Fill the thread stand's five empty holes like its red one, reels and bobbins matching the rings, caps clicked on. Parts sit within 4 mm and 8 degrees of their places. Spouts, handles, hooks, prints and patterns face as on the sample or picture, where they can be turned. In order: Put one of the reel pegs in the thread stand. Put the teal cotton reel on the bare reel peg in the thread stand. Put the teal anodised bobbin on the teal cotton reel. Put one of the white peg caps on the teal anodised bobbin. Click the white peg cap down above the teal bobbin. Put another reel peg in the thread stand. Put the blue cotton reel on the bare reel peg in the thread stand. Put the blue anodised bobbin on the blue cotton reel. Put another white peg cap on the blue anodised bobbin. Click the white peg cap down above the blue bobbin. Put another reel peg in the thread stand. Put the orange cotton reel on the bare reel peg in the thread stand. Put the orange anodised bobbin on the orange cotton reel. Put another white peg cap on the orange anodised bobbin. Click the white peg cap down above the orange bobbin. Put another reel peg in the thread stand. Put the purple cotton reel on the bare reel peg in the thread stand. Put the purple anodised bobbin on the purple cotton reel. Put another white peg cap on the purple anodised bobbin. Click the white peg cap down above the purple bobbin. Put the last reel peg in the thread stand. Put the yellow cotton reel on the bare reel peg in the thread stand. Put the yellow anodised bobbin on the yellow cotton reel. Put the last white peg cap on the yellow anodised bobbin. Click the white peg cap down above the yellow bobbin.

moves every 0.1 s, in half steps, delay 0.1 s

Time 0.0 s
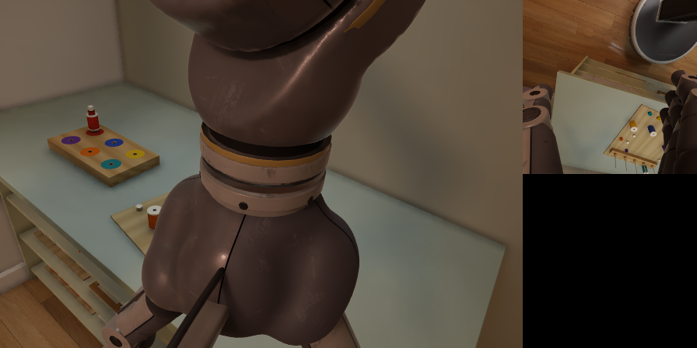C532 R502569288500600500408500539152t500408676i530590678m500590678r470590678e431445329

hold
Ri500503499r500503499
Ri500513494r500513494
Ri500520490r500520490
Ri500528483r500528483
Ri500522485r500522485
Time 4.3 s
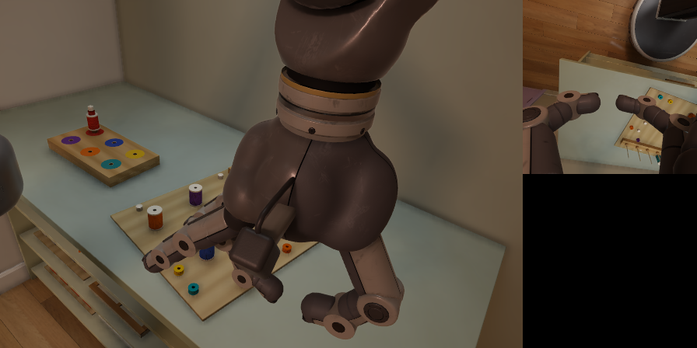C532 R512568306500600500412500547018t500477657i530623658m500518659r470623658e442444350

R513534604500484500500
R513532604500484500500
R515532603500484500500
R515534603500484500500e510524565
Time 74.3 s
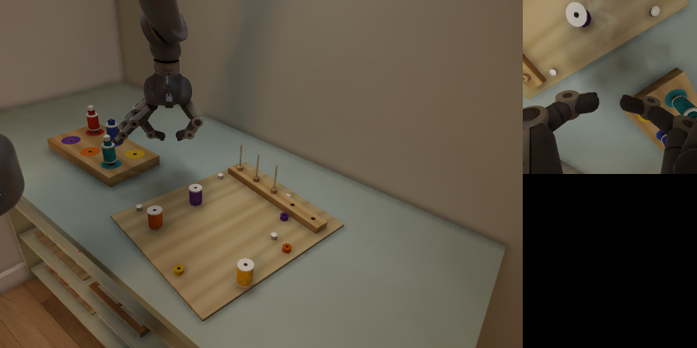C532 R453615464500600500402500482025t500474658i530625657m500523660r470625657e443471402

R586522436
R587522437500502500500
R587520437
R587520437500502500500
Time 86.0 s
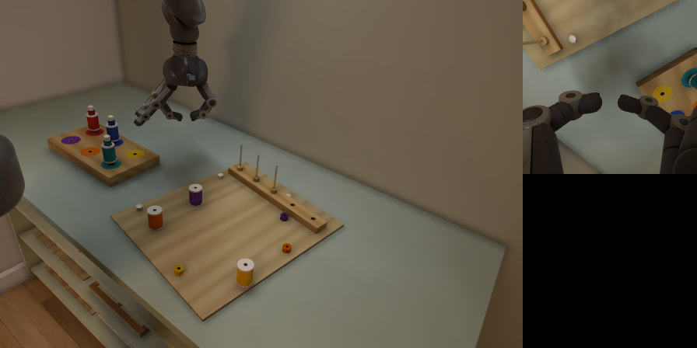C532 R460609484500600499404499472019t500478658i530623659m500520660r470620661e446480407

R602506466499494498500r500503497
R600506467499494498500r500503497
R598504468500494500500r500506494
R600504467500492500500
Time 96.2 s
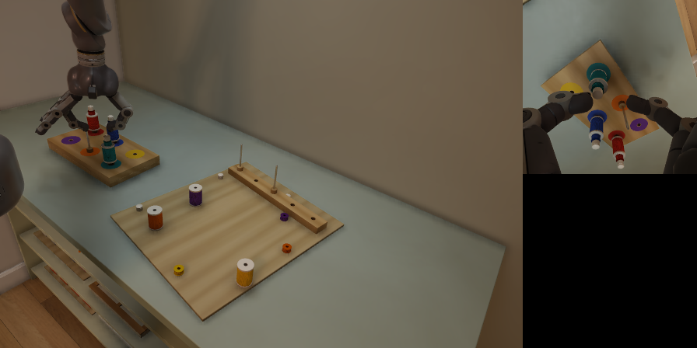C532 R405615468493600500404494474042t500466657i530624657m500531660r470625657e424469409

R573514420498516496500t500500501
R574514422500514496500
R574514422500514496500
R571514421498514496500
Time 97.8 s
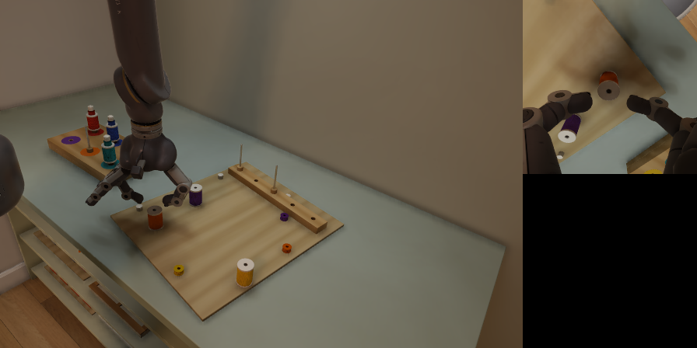C532 R450631419500600500400500504043t500466658i530624657m500532660r470625657e444466396

R500502500
R500520500
R500538500t500505500m500496500
R500542500t500506500m500495500
R500534500m500495500
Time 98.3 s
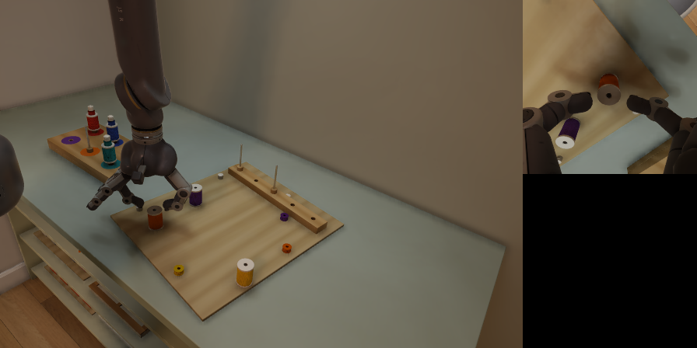C532 R450636419499600500400499504041t500467658i530624657m500531660r470625657e444470400

R500518500t500504500m500495500
Rt500503500m500495500
Rm500499500
Rt500499499i500499501m500498499
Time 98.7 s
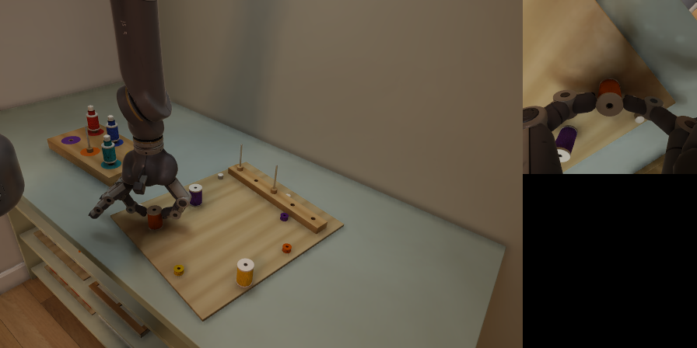C532 R450640419500600500400500504030t500472658i530624657m500526660r470625657e445474403

Rt500501498i500495504m500495497r500496503
Rt500503497i500493506m500491496r500492507
R500496500i500492506
R500480500t500505498i500492506r500492506
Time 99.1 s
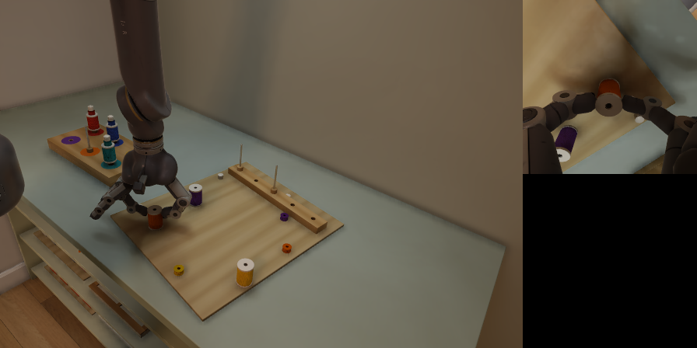C532 R450640419500600500400500504029t500471657i530620660m500524659r470621660e445474403

R496458502i500492506m500493498r500492506
R483432516t500505499i500492505r500492506
R470416532i500492505m500492498r500492505
R454420550t500506498i500492505r500494504e450446470
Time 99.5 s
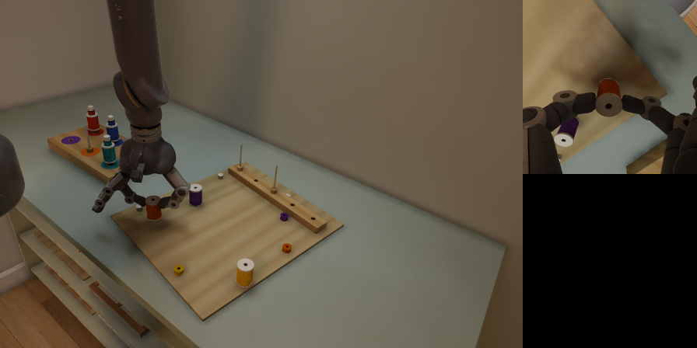C532 R448631420500600500400500504028t500472657i530611667m500523659r470612668e443466397

R441436563i500492505m500491497r500497502e444462489
R432452575i500492504r500496502e452480503
R428462577i500491504r500498501e457492512
R429468579500502500500e459498520
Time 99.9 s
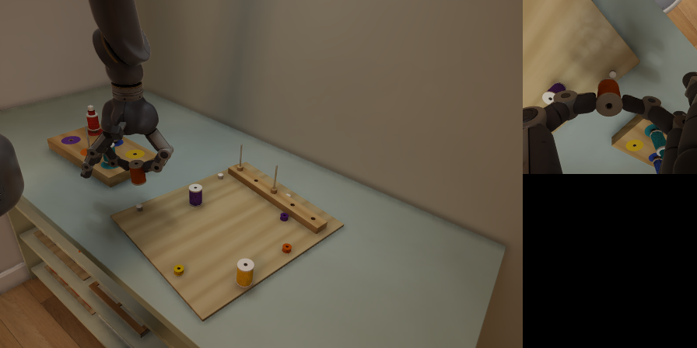C532 R436617434500600500400500504028t500472657i530601673m500524660r470606672e432457394

R427472580i500496502m500491496r500497501e459504522
R425474581500500500500
R426474578
R428472577r500496502
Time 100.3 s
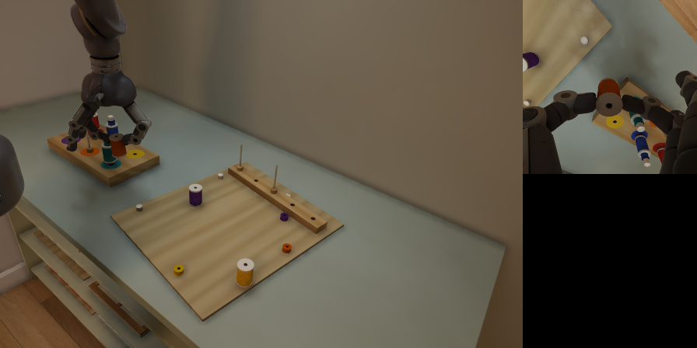C532 R420610451500600500400500505028t500472657i530595676m500524660r470601674e422457398

R428472577r500495502
R427472580
R427474580
R427480580
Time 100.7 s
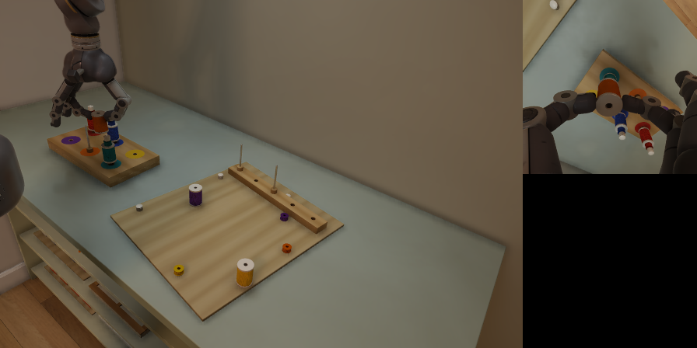C532 R404604469500600500400500505028t500472657i530594676m500523660r470596676e414461404

R430490576
R441516563
R457538546
R478542526
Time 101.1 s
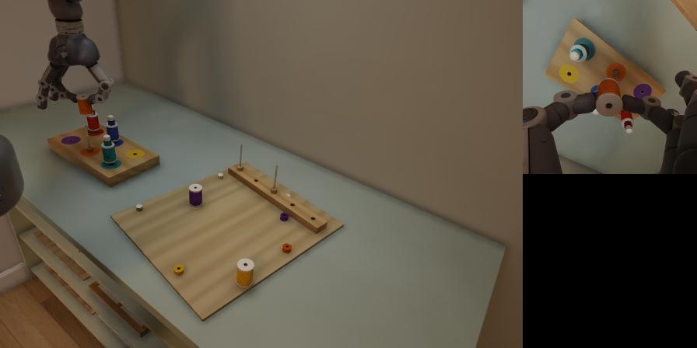C532 R389603485500600499400500505028t500472657i530594676m500523660r470595676e407469413

R493532508
R500516500
hold
hold
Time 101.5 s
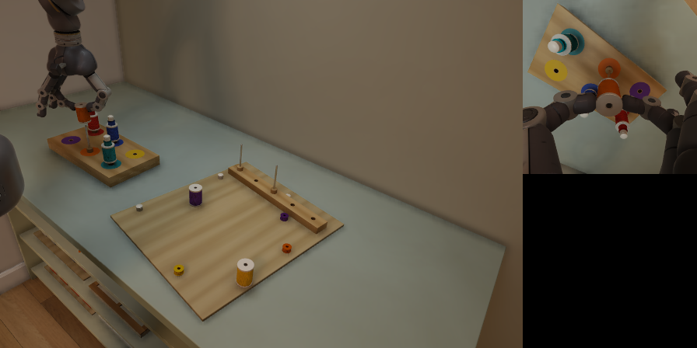C532 R386609489500600500400500505028t500472657i530594676m500523660r470595676e405475418

R502510499501500502500
R504520500501500506500
R504524500
R503524501
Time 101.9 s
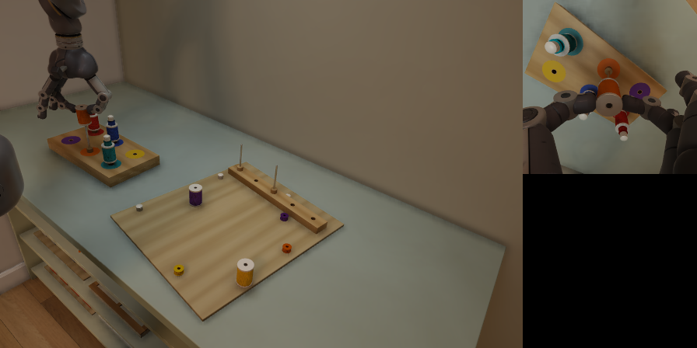C532 R386612489498600500400498505028t500472657i530594676m500523660r470595676e407476418

R498534501
R499550498
R501560497
R500560500t500504499m500493497r500499500
